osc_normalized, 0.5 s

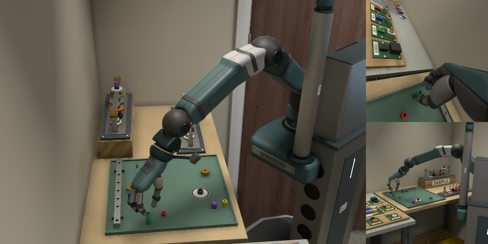R 54 702 865, 0 0 -100, 2 100 0, 22, tips 15 28 124, 24 65 125, 6 65 125. Base. Camera -689 1231 1641, 65 -57 -49, -66 -75 0

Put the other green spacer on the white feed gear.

[-0.005, 0.008, -0.189, -0.004, -0.008, 0.009, 0.54, 0.000, 0.000, 0.000, 0.000, 0.000, 0.000, 0.000, 0.000, 0.000, 0.000, 0.000, 0.000]
